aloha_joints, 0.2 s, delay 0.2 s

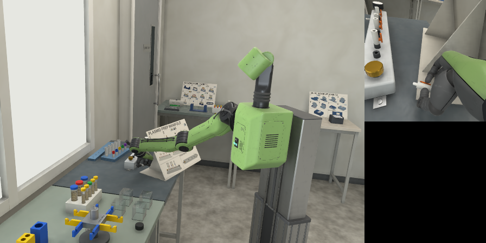R joints 27 47 41 -88 132, 360 -703 38, 14 -31 -94, -91 -42 0, 6, tips 18 32 105, 18 62 108, 6 44 68, -10 42 59. Torso joints 786. Base. Camera 747 1072 803, -32 -91 -25, -95 32 6
[0.474, 0.814, 0.716, -1.533, 2.312, 0.06, 0.018, 0.032, 0.105, 0.018, 0.062, 0.108, 0.006, 0.044, 0.068, -0.010, 0.042, 0.059, 0.786, 0.000, 0.000, 0.000]

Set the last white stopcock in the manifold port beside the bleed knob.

[0.432, 0.822, 0.838, -1.545, 2.097, 0.04, 0.018, 0.032, 0.106, 0.018, 0.059, 0.107, 0.006, 0.044, 0.067, -0.010, 0.042, 0.060, 0.786, 0.000, 0.000, 0.000]
